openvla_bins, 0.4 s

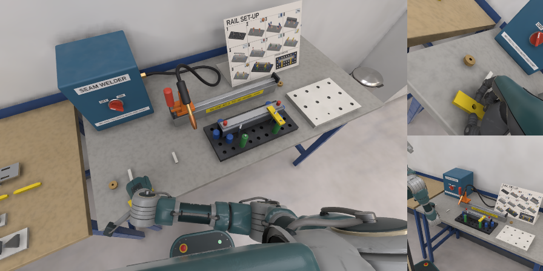R -226 224 687, 0 51 86, -62 -68 40, 9, tips 18 29 106, 20 64 108, 6 44 66, -10 40 59, -21 40 54. Base. Head -9 59. Camera 701, 0 -51 -86

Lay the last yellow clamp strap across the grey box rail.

127 115 107 128 128 128 0 128 128 128 128 127 127 128 129 126 128 129 127 128 129 127 128 128 128 128 128
